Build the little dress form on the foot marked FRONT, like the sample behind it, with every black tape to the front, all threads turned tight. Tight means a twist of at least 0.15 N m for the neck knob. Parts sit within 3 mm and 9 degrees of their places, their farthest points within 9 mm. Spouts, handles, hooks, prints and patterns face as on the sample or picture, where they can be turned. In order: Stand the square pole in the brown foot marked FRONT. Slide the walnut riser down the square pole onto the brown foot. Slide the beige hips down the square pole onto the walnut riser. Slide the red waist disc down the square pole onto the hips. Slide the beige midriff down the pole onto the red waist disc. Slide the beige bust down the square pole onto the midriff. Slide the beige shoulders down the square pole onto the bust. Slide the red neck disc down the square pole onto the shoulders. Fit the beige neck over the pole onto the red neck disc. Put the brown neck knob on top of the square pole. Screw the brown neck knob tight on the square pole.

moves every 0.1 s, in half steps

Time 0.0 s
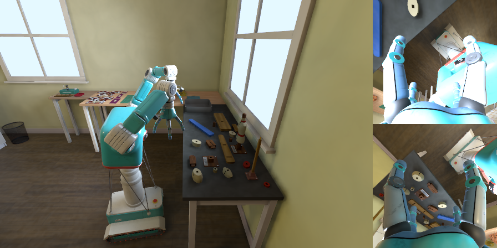C527 R482606438500600501483499599126t500427623i572500623m500572623r428500623e442587389 L479602528499600499517499402126t500573623i573500623m500427623r427500623e438567585

R498498499 L498498499
R498494499 L498494499
R498488499e504496499 L498486499e509498505
R496478501e505486497 L496478499e514492508
R496470499e501476498 L496470499e514484508
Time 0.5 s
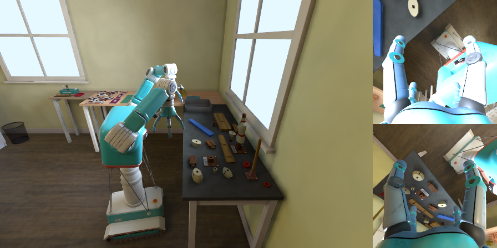C527 R482603438500600501483499599126t500427623i572500623m500572623r428500623e442586389 L478599528499600499517499401126t500573623i573500623m500427623r427500623e439566585

R498460499e498466499 L496462499e511476505
R498452499501500498500e498458501 L498452499501500498500e508470500
R498446501e495450505 L500446500e507468498
R498446499e495450505 L498446499e507468498
R498450499e495452505 L498450501e505466497
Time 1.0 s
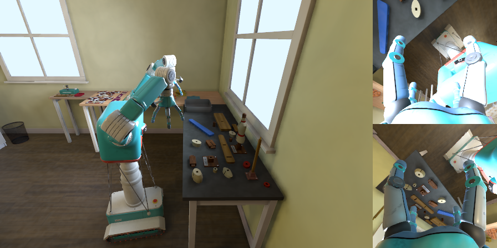C527 R482590438500600501483499599126t500427623i572500623m500572623r428500623e441574389 L478586527500600499517499401126t500573623i573500623m500427623r427500623e441558585

R498458499e498458501 L499456502e504466499
R498458499e500460500 L498458499e504466499
R500456500e500458500 L498458499e504466499
R500458500e500460500 L498458499e502464499
R498456499e499458502 L498456499e502464499
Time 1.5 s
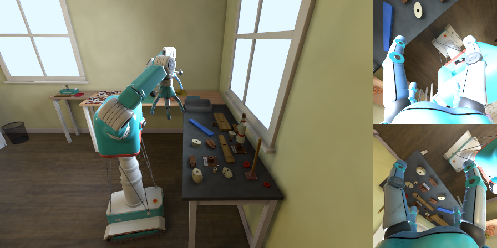C527 R482580438500600501483499599126t500427623i572500623m500572623r428500623e441562390 L478576528500600499517499401126t500573623i573500623m500427623r427500623e442549585

R498458499e500460500 L500456500e502464499
R498456499e499458502 L500456500e502464499
R499458502e499458502 L500458500e502464499
R499454502e499456502 L498456499e502464499
R498456499e500460500 L498458499e504464499
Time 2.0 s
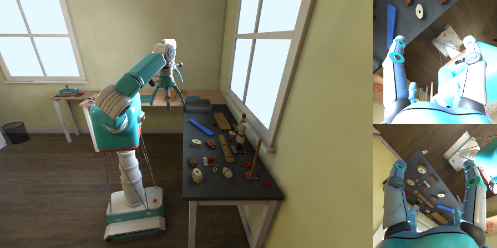C527 R482569438500600501483499599126t500427623i572500623m500572623r428500623e441551390 L478565528500600499517499401126t500573623i573500623m500427623r427500623e443539584

R498456499e500458500 L498456499e502464499
R498460499e500460500 L498458499e502464499
R498458499e500460500 L498458499e504466499
R498458499e500460500 L500458500499500502500e504466499
R500458500e502460501 L500458500e504464499
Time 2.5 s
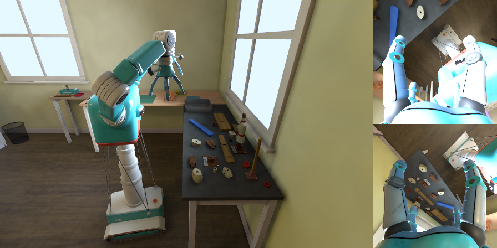C527 R482557438500600501483499599126t500427623i572500623m500572623r428500623e441540390 L478553528499600499517499401126t500573623i573500623m500427623r427500623e444529584

R500456500499500502500e502458501 L498456499e504464501
R498454499e499456502 L498454499e504462501
R498454499e500458500 L499454502e504462499
R498454499e500458500 L500454500e504464499
R500456500e502460499 L498458499e506464500
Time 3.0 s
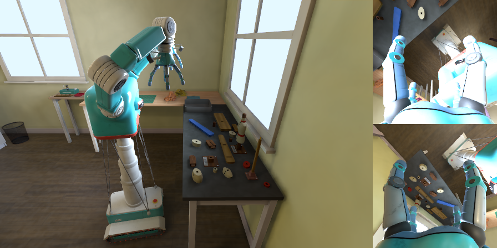C527 R482545438500600501483499599126t500427623i572500623m500572623r428500623e441528390 L479541528499600499517499401126t500573623i573500623m500427623r427500623e445519584

R500464500e505466495 L498464499e507466504
R498474499e504474495 L498472499e509474507
R498482499e499482496 L500482500e507488504
Le506500500
hold
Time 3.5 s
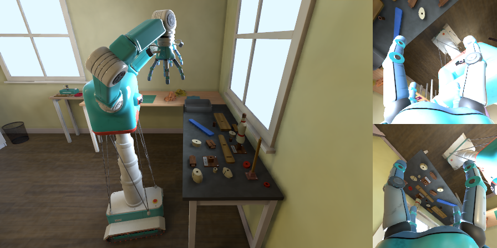C527 R482541438500600501483499599126t500427623i572500623m500572623r428500623e441522390 L479537528499600499517499401126t500573623i573500623m500427623r427500623e447514585

hold
hold
L504512524500504500500t500496500i496500500m500504500r504500500e496496528
L509530548500508500500t500488500i488500500m500512500r512500500e488494555
L515544571500512500500t500488500i488500500m500512500r512500500e490502572
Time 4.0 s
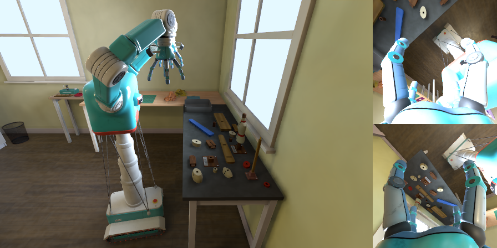C527 R482541438500600501483499599126t500427623i572500623m500572623r428500623e441522390 L480541534499600499513499401117t500565624i565500624m500435624r435500624e446514590

L519550580500516500500t500490500i489500500m500511500r511500500e496518578
L520554583500516500500t500493500i489500500m500511500r511500500
L522556583500516500500t500495500i489500500m500511500r511500500
L520554583500516500500t500495500i489500500m500511500r511500500
L520554583501516498500t500495500i489500500m500511500r511500500
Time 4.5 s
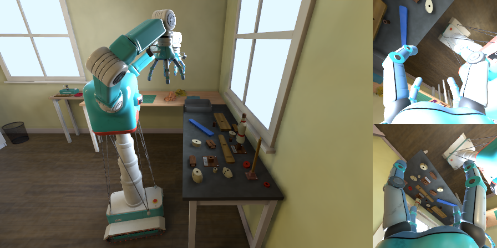C527 R482541438500600501483499599126t500427623i572500623m500572623r428500623e441522390 L486557557499600499498499400090t500554624i549500623m500451623r451500623e445521611

L520554583501514498500t500493500i489500500m500511500r511500500
L519554585502514501500t500492500i488500500m500512500r512500500
L519554585502516501500t500491500i488500500m500512500r512500500
L520556583500516500500t500491500i488500500m500512500r512500500e480534555
L518554582500516500500t500490500i487500500m500513500r513500500
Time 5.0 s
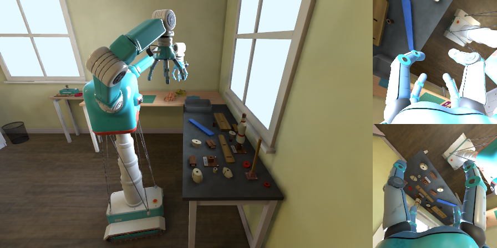C527 R482541438500600501483499599126t500427623i572500623m500572623r428500623e441522390 L492573579500600499484499401061t500542624i532500624m500468624r468500624e442532628

L518554582500516500500t500488500i487500500m500513500r513500500
L520556583500516500500t500487499i494500499m500506499r506500499
L522556583501516498500t500487499i494500499m500506499r506500499
L520554583501514498500t500494499i494500498m500507498r506500498
L517550578500514500500t500488495i477500490m500523490r523500490
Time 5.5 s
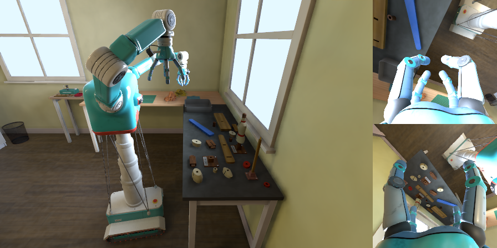C527 R482541438500600501483499599126t500427623i572500623m500572623r428500623e441522390 L497588601500600499470499405032t500526623i520500622m500480622r480500622e437542639

L515542565502512501500t500496500i499500500m500501500r501500500
L511532549502510501500m500495502
L505516526t500501503
hold
hold
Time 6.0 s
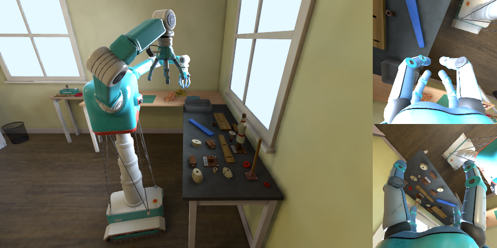C527 R482541438500600501483499599126t500427623i572500623m500572623r428500623e441522390 L500594610500600500464500407029t500522623i520500622m500480623r480500622e435546642

hold
L498498499
hold
L498496499
hold
hold
L498496499
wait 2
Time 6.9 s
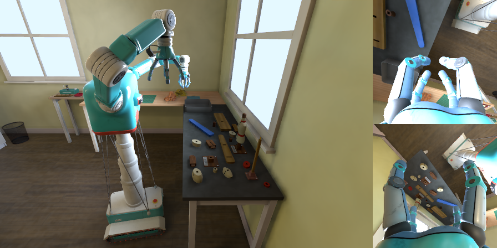C527 R482541438500600501483499599126t500427623i572500623m500572623r428500623e441522390 L500594610500600500464500407029t500521623i521500623m500479623r479500623e435546642

B500500497
B500500488
B499500473
Re492494500 B499499458
R493496496 L497496495 B499498447
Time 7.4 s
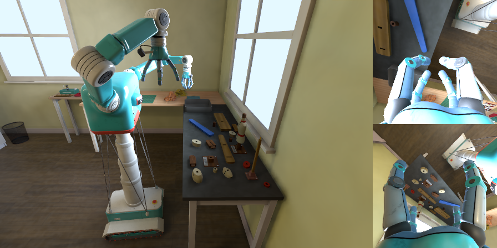C527 R475541432500600501492499600126t500427623i572500623m500572623r428500623e432522387 L507594601500600500457500410029t500521623i521500623m500479623r479500623e443546640

B499497439
B499495431
B499494425
R498498499 B498492425
L500498500 B498489427
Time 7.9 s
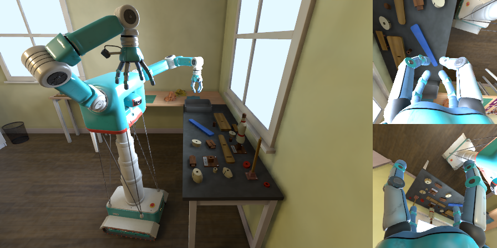C527 R451541415500600501517499599126t500427623i572500623m500572623r428500623e399521384 L525594572500600500435500424029t500521623i521500623m500479623r479500623e472546625

B499487430
L501498498 B499485436
B499483447
B500481457
B501480468
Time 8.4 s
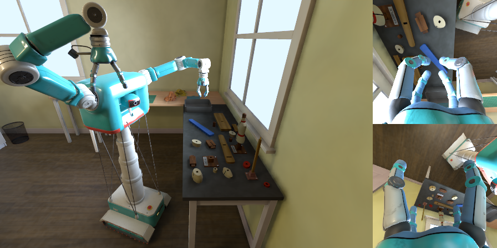C527 R432541408500600501534499594126t500427623i572500623m500572623r428500623e372521387 L533594548500600500423500437029t500521623i521500623m500479623r479500623e493546608

R502498499 L500498500 B502479482
L499498502 B508478487
B518477483
B531477485
B543477481
